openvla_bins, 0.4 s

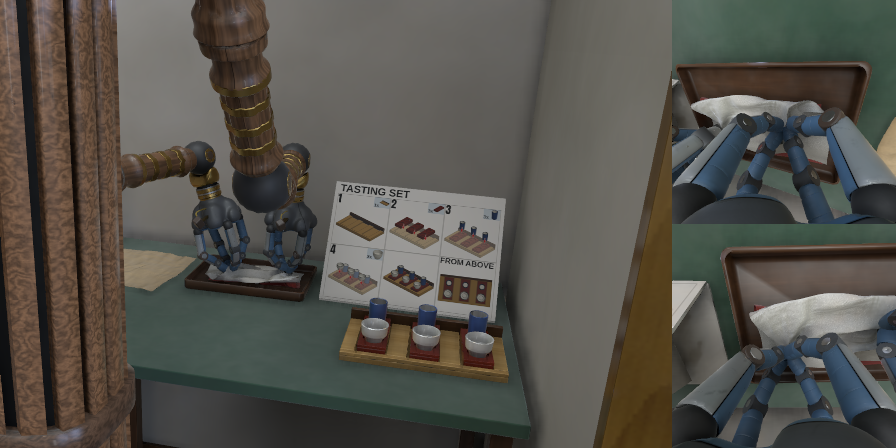R -123 111 1641, -7 96 28, -58 -27 77, 0, tips 0 -4 177, 13 -1 169, 4 16 175, -11 6 178. L -269 103 1620, 24 94 22, -80 32 -51, 8, tips 0 18 175, 14 0 177, 4 -10 173, -4 4 181. Base. Camera 617, 6 -96 -28

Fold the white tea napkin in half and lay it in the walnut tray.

129 133 131 128 129 126 0 128 128 128 128 128 128 128 128 128 128 128 128 128 128 128 128 128 128 0 128 128 128 128 128 128 128 128 128 128 128 128 128 128 128
